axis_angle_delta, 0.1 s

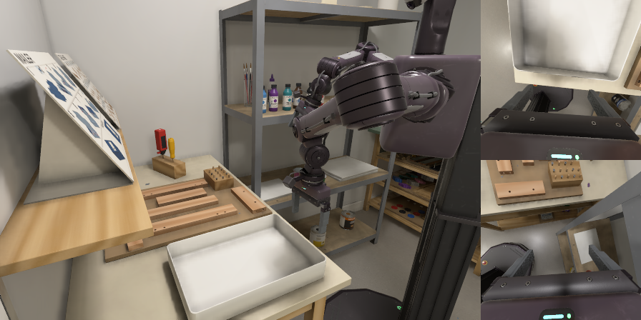R 462 -166 264, 40 8 -91, 68 -69 23, 110. L 295 272 116, -1 0 -100, 81 -58 0, 110. Base. Camera 160 989 574, 42 -83 -36, -89 -45 -1

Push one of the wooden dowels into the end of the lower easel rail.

right position: 0.0 0.0 0.0; rotation: -0.35 -0.94 0.03 0.1
left position: 0.2 -0.3 -1.7; rotation: 0.66 0.02 -0.75 0.7
base: 0.0 0.0 0.0
